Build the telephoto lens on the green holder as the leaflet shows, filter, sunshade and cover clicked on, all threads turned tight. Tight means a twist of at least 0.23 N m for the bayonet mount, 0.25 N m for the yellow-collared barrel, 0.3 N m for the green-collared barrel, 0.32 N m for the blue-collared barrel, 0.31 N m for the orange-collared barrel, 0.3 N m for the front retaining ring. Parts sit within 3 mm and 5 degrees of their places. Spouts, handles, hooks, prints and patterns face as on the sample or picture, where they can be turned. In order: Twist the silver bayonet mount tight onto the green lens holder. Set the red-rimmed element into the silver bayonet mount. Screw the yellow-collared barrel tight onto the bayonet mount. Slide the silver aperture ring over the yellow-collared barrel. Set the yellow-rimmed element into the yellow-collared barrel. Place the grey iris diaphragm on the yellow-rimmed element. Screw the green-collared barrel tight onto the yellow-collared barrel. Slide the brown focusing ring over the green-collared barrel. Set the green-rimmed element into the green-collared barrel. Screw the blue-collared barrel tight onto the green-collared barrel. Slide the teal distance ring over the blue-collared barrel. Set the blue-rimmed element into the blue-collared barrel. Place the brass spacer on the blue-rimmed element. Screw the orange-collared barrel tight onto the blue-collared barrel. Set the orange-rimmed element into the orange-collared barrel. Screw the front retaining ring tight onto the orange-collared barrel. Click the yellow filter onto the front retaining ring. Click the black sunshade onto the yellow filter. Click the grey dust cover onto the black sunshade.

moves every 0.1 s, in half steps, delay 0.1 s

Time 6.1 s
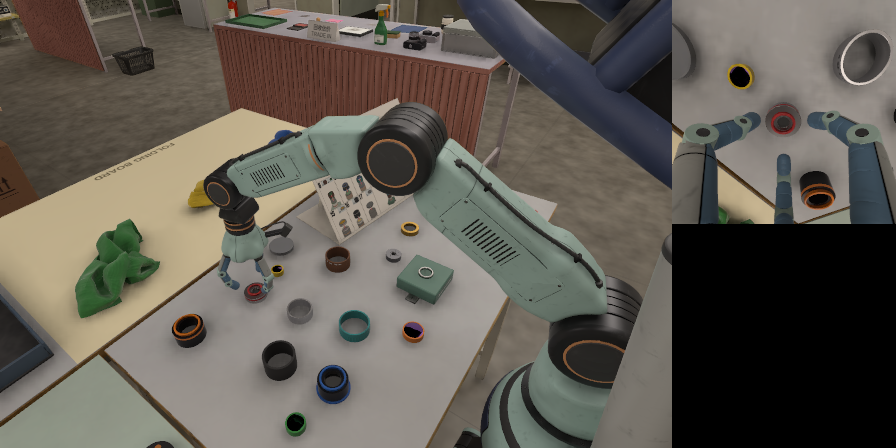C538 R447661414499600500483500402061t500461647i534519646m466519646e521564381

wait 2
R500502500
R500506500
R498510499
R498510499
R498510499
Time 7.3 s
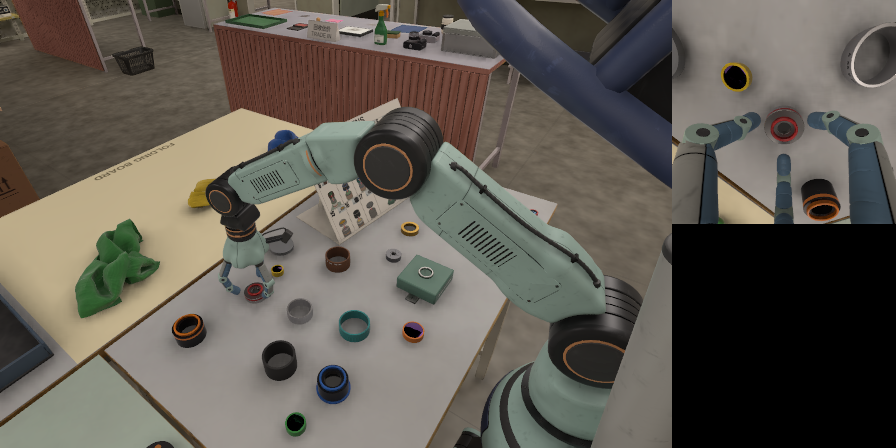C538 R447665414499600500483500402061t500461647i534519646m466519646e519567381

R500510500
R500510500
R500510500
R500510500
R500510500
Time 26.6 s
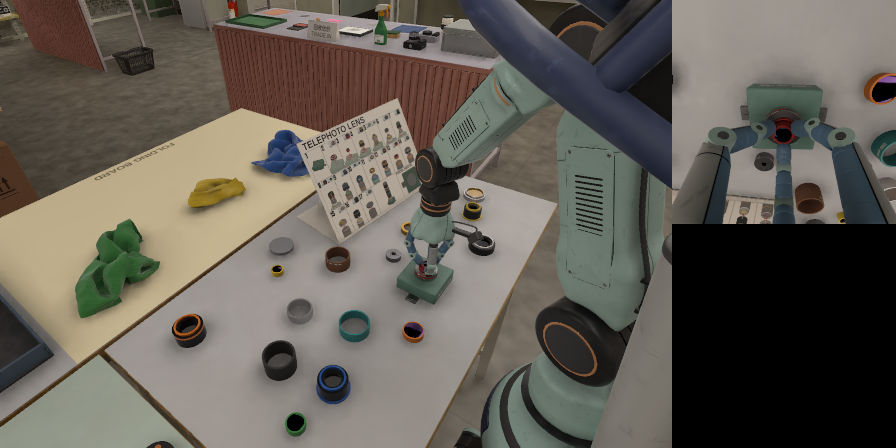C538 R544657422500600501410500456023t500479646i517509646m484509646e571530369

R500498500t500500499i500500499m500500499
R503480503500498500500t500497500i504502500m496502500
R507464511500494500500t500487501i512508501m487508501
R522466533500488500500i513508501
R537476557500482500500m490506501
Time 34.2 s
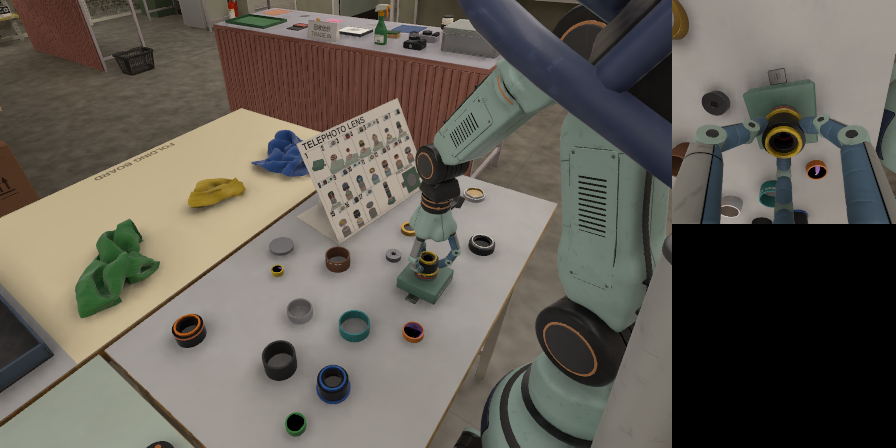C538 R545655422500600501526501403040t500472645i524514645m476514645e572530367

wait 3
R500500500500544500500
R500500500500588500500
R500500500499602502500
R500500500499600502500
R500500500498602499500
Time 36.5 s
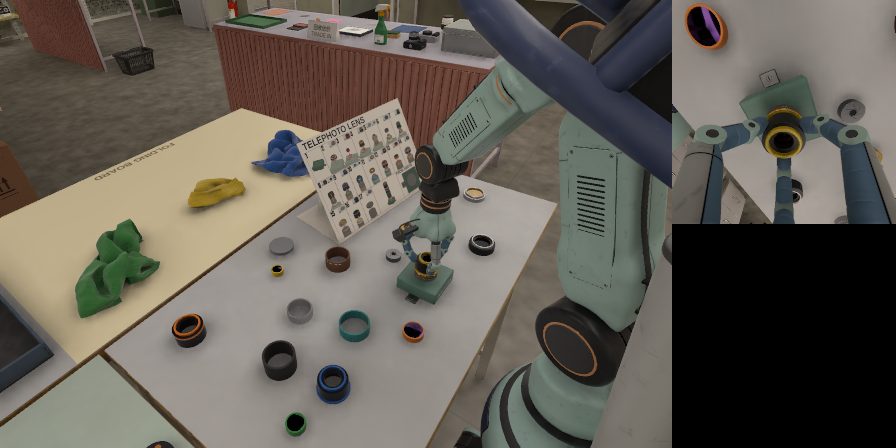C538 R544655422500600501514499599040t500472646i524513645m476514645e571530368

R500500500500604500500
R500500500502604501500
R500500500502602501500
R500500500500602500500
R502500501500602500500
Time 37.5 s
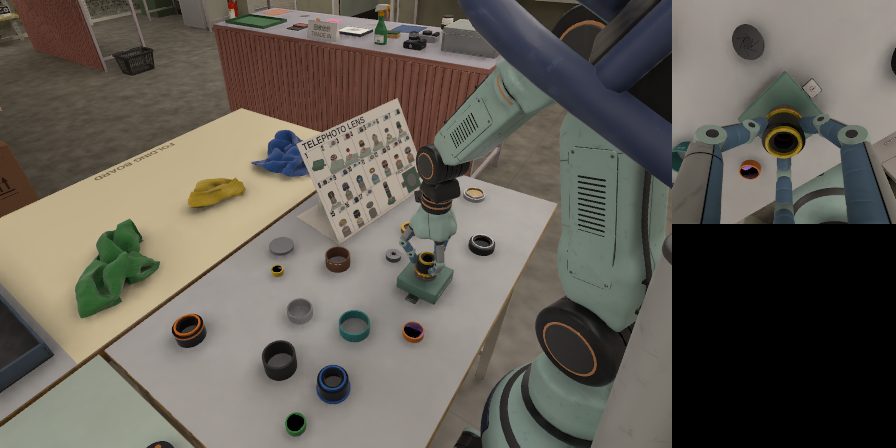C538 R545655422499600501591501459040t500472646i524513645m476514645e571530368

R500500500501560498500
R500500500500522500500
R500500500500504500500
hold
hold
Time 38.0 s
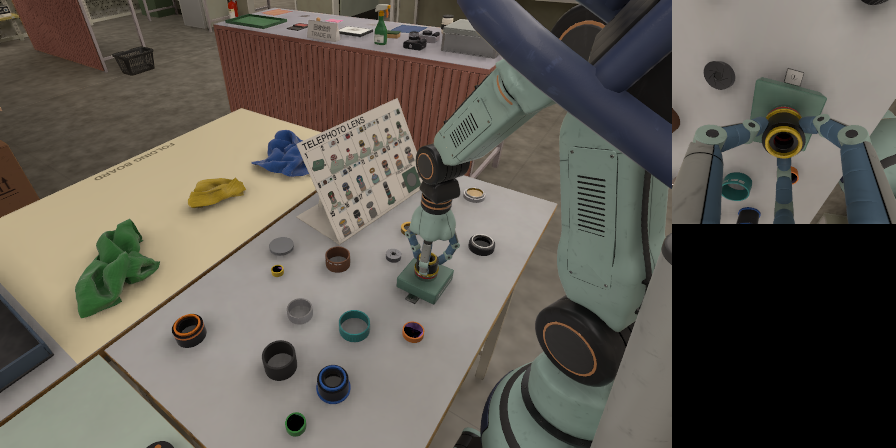C538 R545655422500600501563501422040t500472645i524513645m476514645e571530368

Rt500513495i483492493m516490493
Rt500504498i494497498m506497498
Rt500499500i501500500m499500500
R500500500500496500500t500497500i503501500m497501500
R500502500500476500500t500496500i503502500m497502500
R500502500500452500500
R500500500500428500500
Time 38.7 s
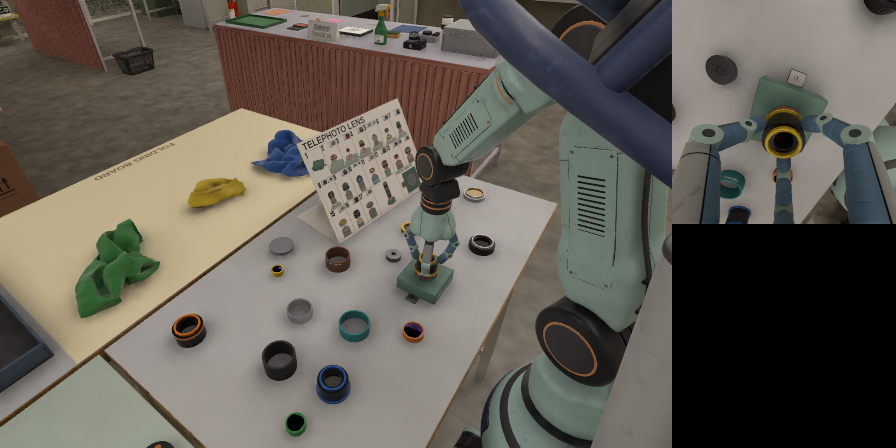C538 R545656422500600501576501435048t500467646i528515646m472516646e571530368

R500500500500408500500t500498500i502502500m498501500
R500500500500398500500t500498501i502502501m498501501
R500500500500396500500i502502501m498501501
R500500500500396500500i502501501m498501501
R500500500500396500500
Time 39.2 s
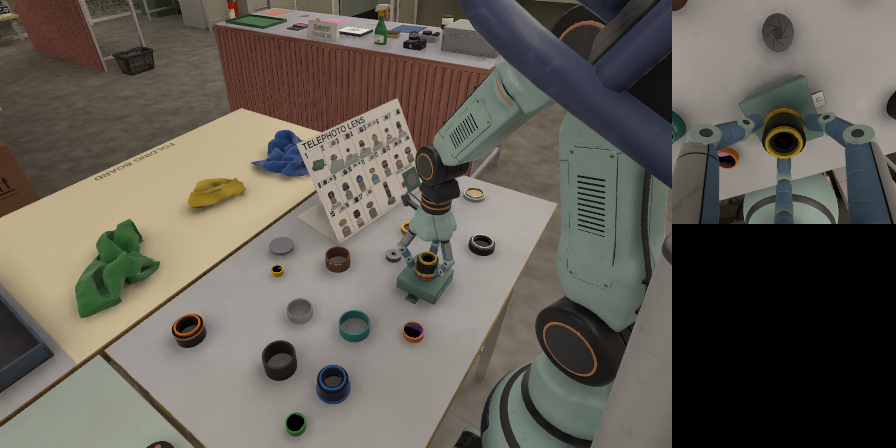C538 R545655422500600501599500514054t500465646i530518646m470517646e571530368

R500500500500398500500
R500500500500396500500
R500500500500396500500
R500500500500396500500t500499500
R500500500500398500500
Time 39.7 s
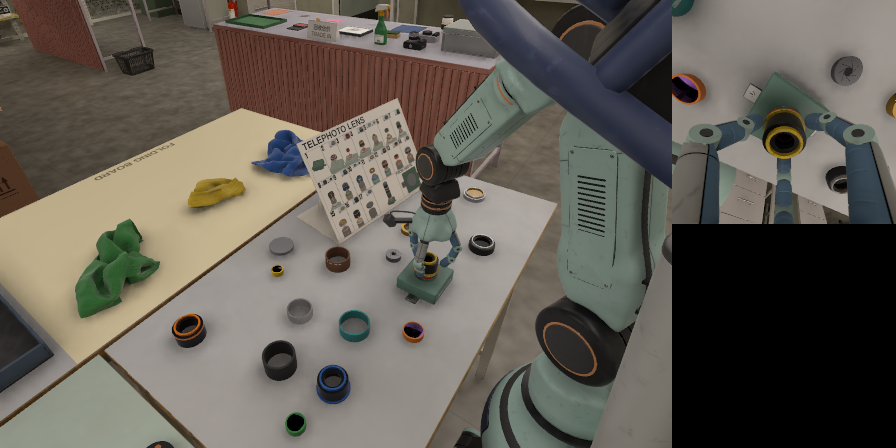C538 R544655422499600501534499594055t500465646i531518647m469518647e572530368

R499500502500398500500
R499500502500396500500
R500500500501396498500
R500500500501396498500
R500500500500396500500
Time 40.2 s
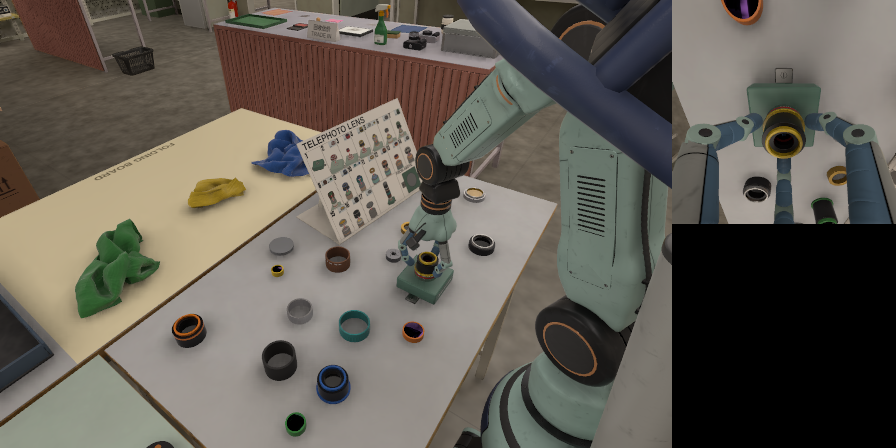C538 R544655422500600501440499580055t500464647i531518647m469518647e571530368

R500500500498398499500
R500500500500396500500
R500500500500396500500
R500500500500396500500
R500500500500398500500
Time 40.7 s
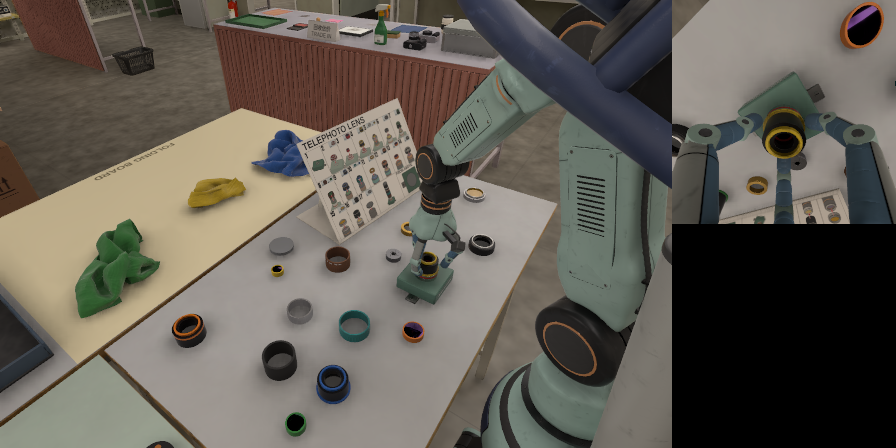C538 R544655422500600501400500495055t500464647i531518647m469518647e571530368

R500500500500396500500
R500500500500396500500
R500500500500398500500
R500500500500396500500
R500500500500396500500
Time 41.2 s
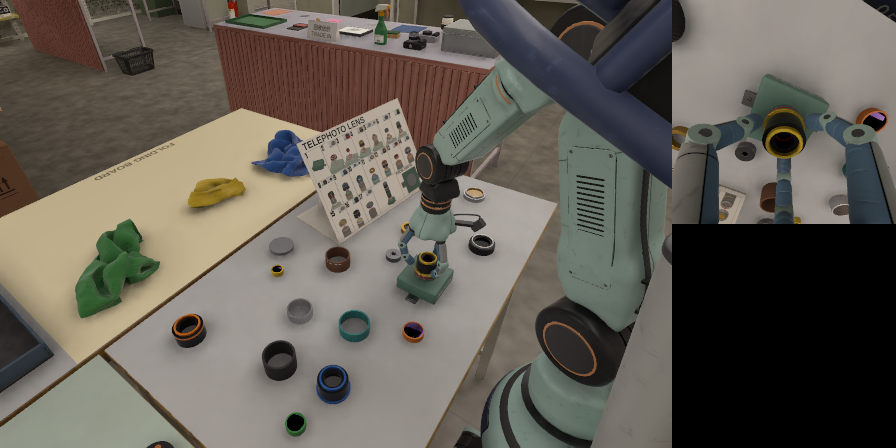C538 R544656422500600500448500414055t500464647i531518647m469518647e571530368

R500500500502396501500
R501500498502402501500t500506500i496497500m505497500
R501500498500426500500t500511500
R500500500500452500500t500505500i496498500
R499500502500476500500t500502500i495498500m505497500
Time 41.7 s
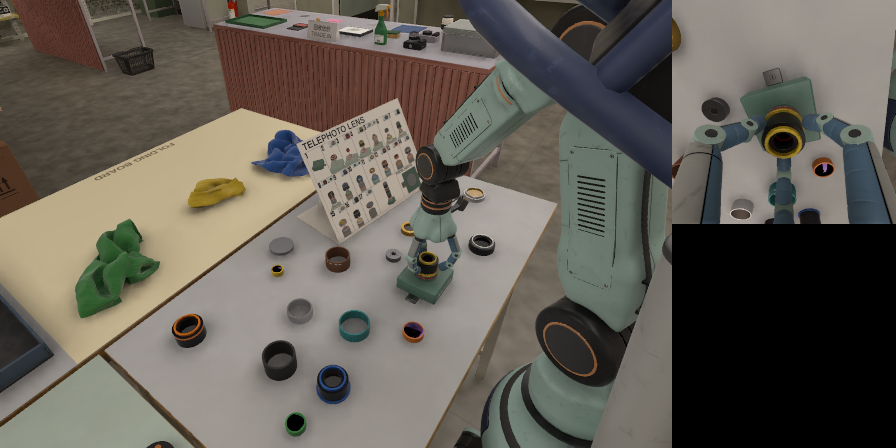C538 R544655422500600501523501403045t500470647i527515647m473515647e571530368

R500500500t500499500i495498500m502499500
Rt500502499i499499499m502499499
Rt500510497i490494496m511494496
R500500500500508500500t500517494i482489491m520489491
R500500500500546500500t500521492i476486488m526486487
R500500500500588500500
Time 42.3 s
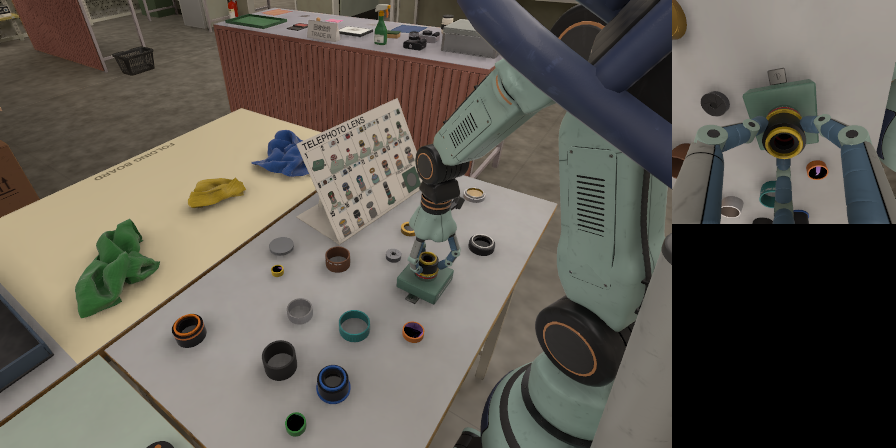C538 R544656422500600501524501403041t500472646i525514646m475514647e571530368

R500498500500606500500i476487488m523486488
R501498498500608500500
R501500498500610500500m523485488
R500500500500610500500
R500498500498610499500
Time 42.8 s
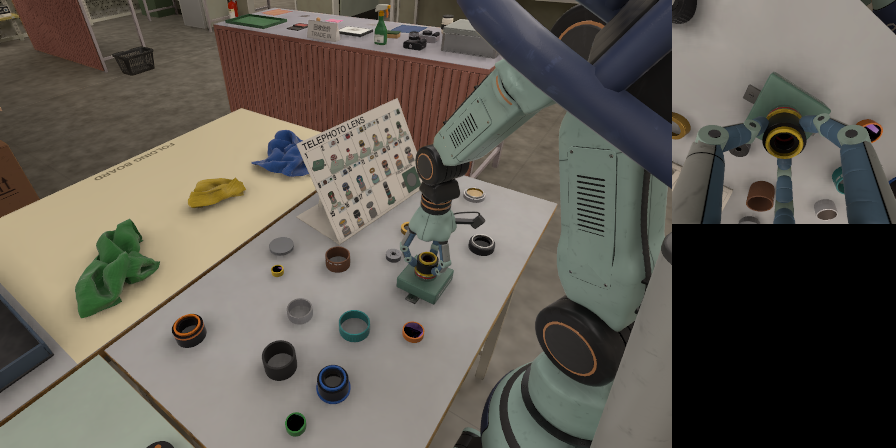C538 R544656422500600501428501431040t500472646i525514646m476514646e571530368

R500498500498610499500
R500500500500610500500
R501498498500610500500
R500498500500610500500
R500500500500610500500
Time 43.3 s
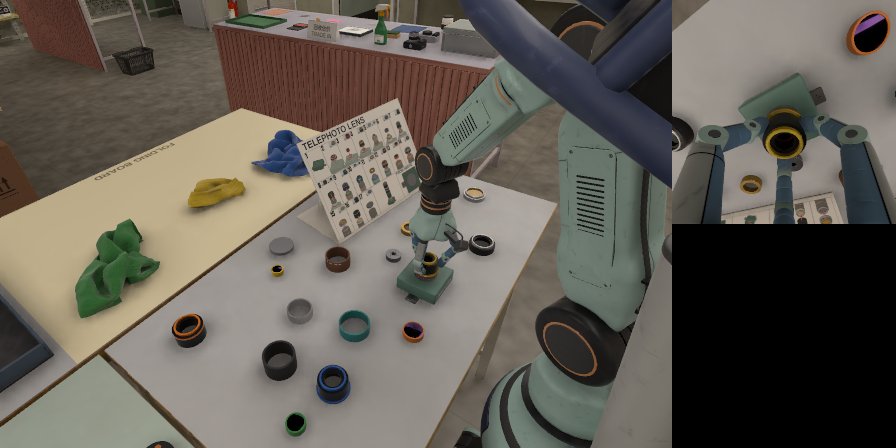C538 R545656422500600501404500527040t500472646i525514646m476514646e571530368

R500498500500610500500
R500498500500608500500i475488488m522485488
R500500500500610500500
R500500500502610501500
R500498500502608501500
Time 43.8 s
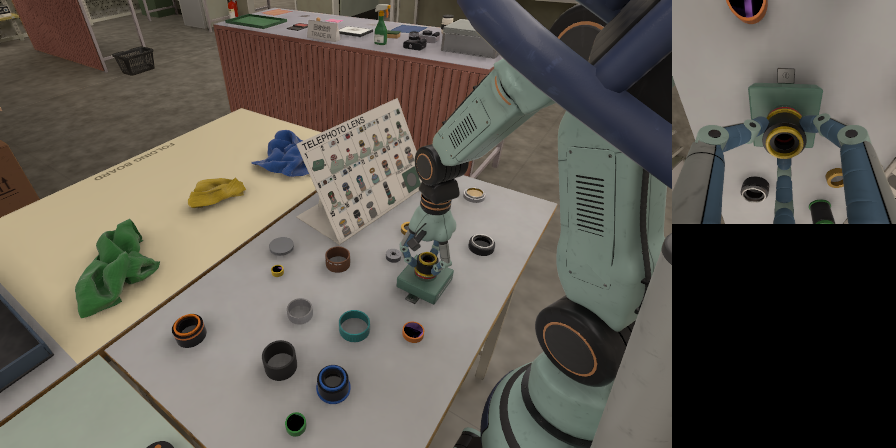C538 R545656422500600500465500594040t500472646i525514646m476514646e571530368

R500498500500610500500
R499500502499610502500
R499500502500608500500
R500498500500610500500
R500498500500610500500
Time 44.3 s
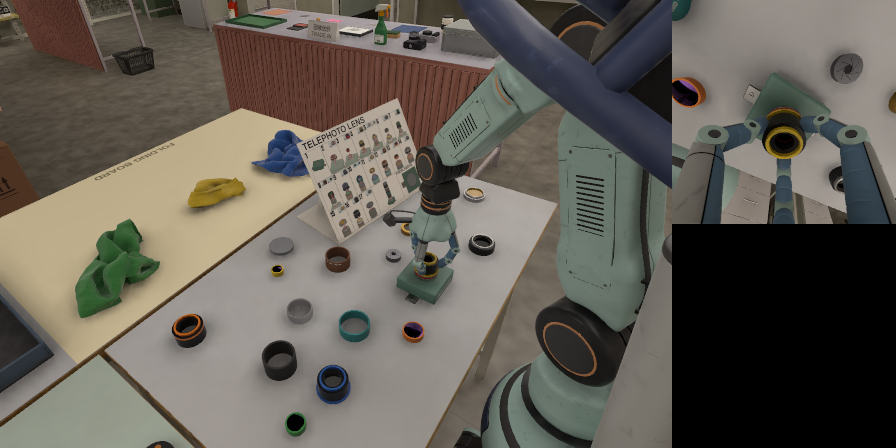C538 R544656422500600500563500577040t500472646i525514646m476514646e571530368

R500500500500612500500
R500500500500610500500
R502498501500610500500
R502498501501608498500
R500500500501608498500
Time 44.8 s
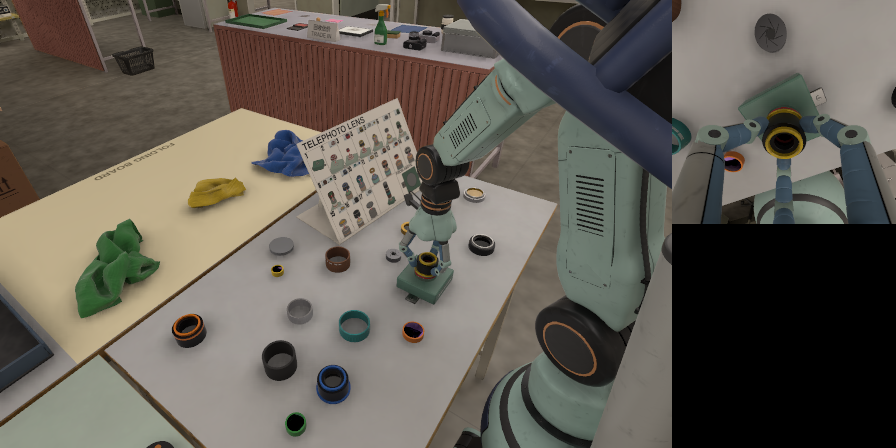C538 R544656422499600500599501484040t500472646i525514646m476514646e571530368

R500500500500602500500
R502498501500564500500
hold
R500498500500504500500
R500498500500500500500
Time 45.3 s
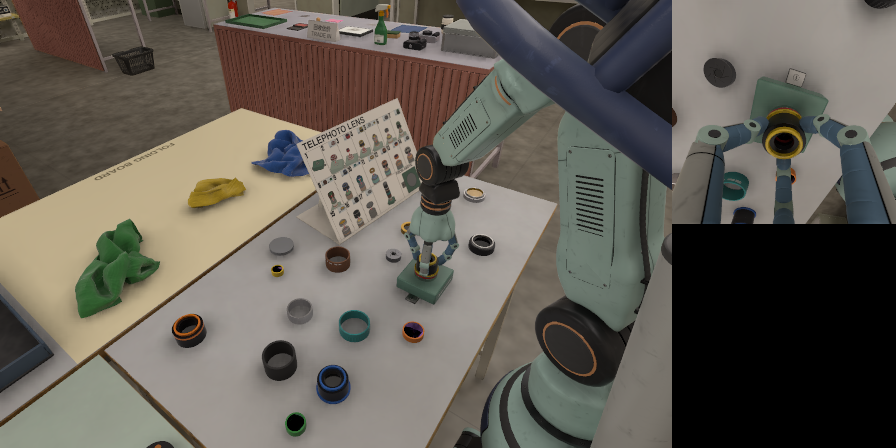C538 R544656422500600501566501425040t500472646i525514646m475514646e571530368

Rt500515494i482491492m518488491
Rt500505498i494497498m506496498
Rt500499500i501500500m499500500
Rt500497500i503501500m497501500
R500500500500494500500t500495500i504502500m496502500
R500500500500476500500t500493500i505503500m495504500
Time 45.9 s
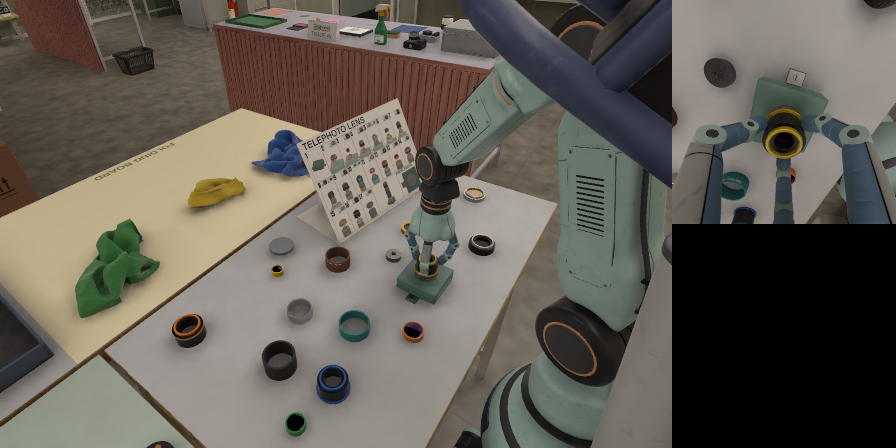C538 R544656422500600501567501426047t500469647i528516646m472515647e571530368

R500500500500454500500t500495500m496503500
R500500500500428500500t500498500m498502500
R500500500500408500500i500501500
R500500500500400500500
R500500500500398500500
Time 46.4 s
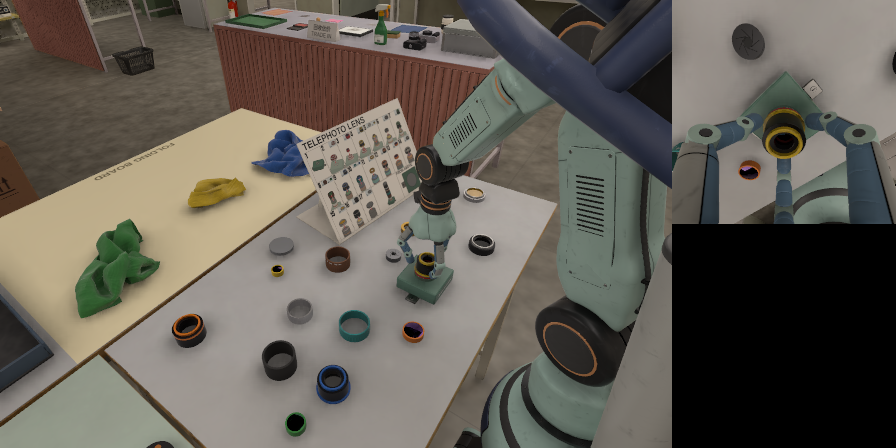C538 R544656422500600501598500478056t500464647i531518646m469518647e571530368

R500500500500398500500
R500500500500396500500
R500500500500396500500
R500500500500396500500
R500500500500396500500
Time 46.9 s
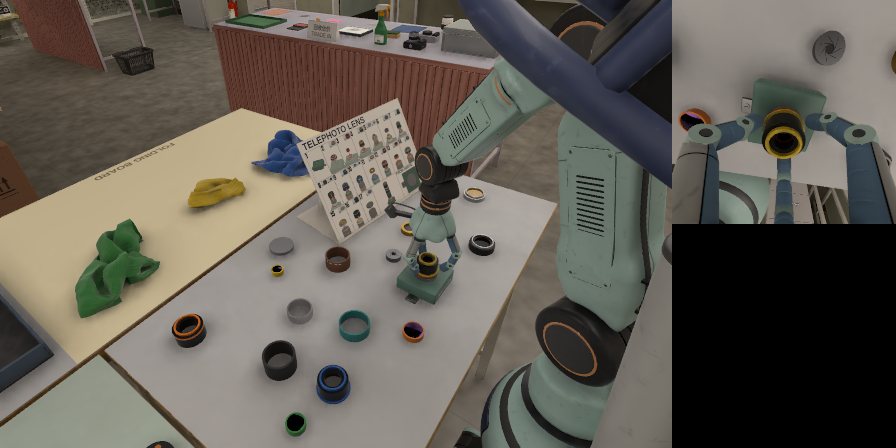C538 R544656422500600501566499575056t500464647i531518646m469518647e571530368

R500500500500398500500
R500500500500398500500
R500500500500398500500
R500500500500398500500
R500500500500398500500
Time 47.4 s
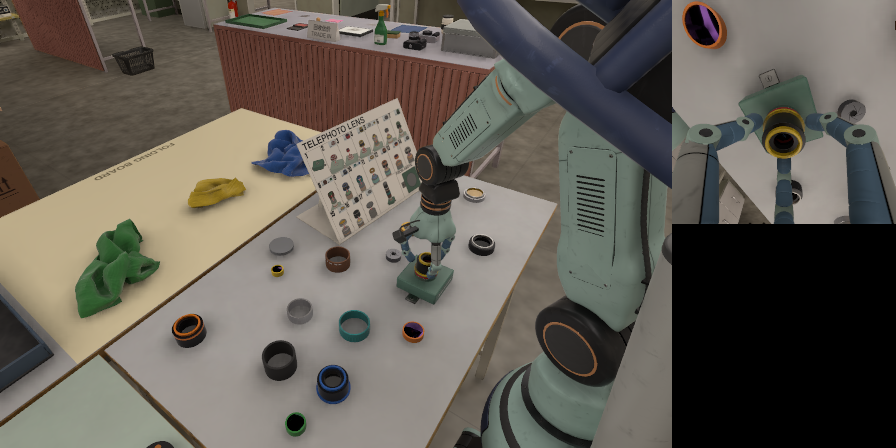C538 R544656422500600501484499599056t500464647i531518646m469518647e571530368

R500500500500398500500
R500500500500396500500
R500500500500396500500
R500500500500398500500
R500500500501398498500
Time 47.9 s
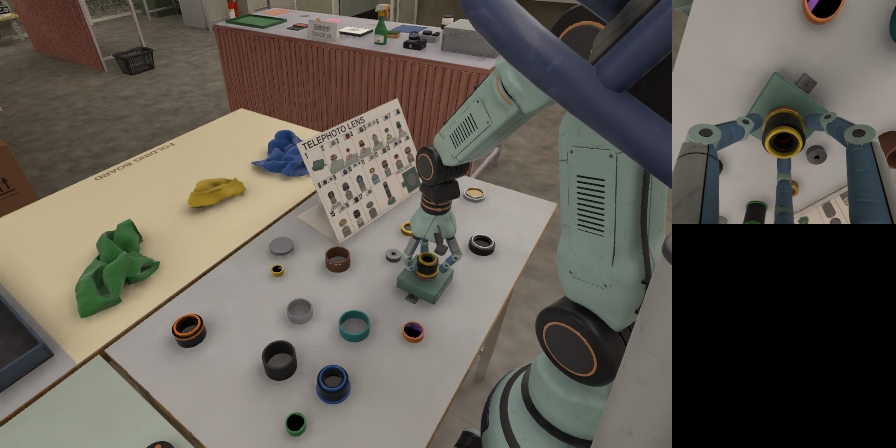C538 R544656422499600501405499532056t500464647i531518646m469518647e571530368

R500500500501402498500t500506500i495497500m505497500
R500500500500424500500t500510500i491494500
R500500500500452500500t500505500i496497500
R500500500500478500500t500502500i496497500m505497500
Ri499499500m502499500
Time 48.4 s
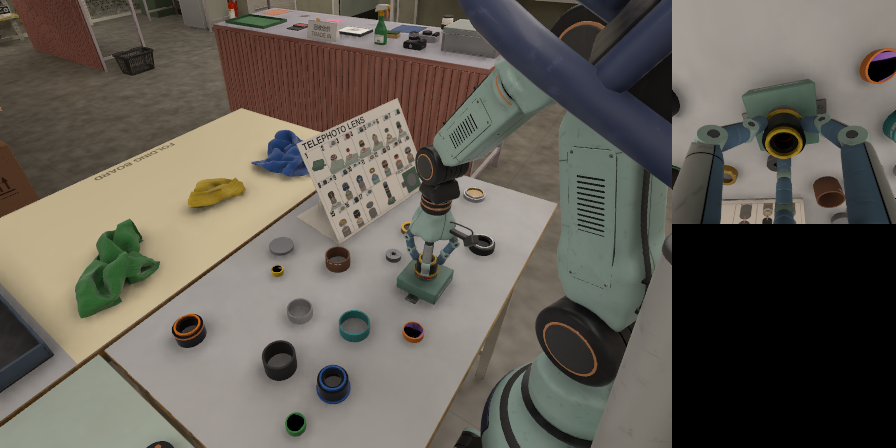C538 R544656422500600501403500474045t500470647i526515647m473516647e571530368

Rt500509497i490494496m509495496
Rt500517494i481488491m518490492
R500500500500506500500t500522491i475485487m524486488
R500500500500542500500
R500500500500582500500
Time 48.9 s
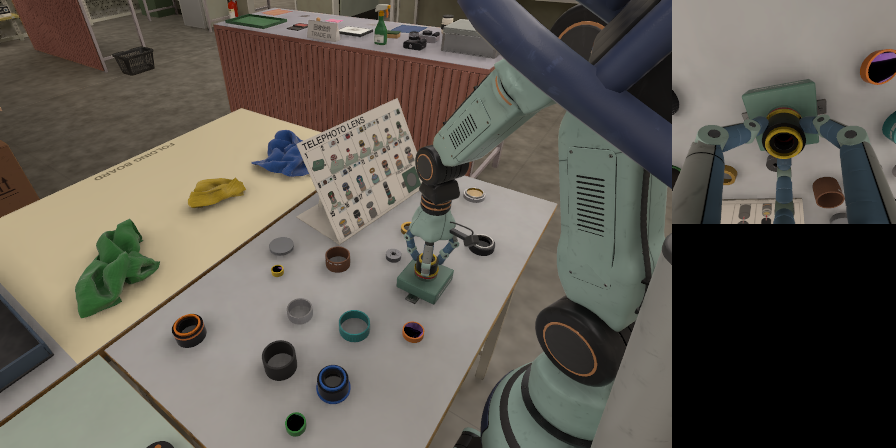C538 R544656422500600501402500480040t500472646i524514646m476515646e571530368

R500500500500598500500
R500500500500602500500
R500500500500602500500
R500500500500602500500
R500500500500602500500
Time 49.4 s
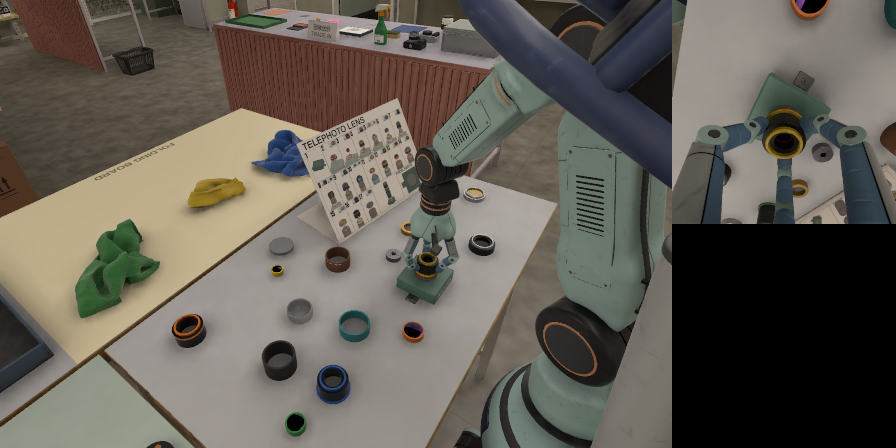C538 R544656422500600501425500567040t500472646i524514646m476515646e571530368

R500500500500602500500
R500500500500604500500
R500500500500602500500
R500500500500602500500m520484489
R500500500502598501500i474489488m519482489
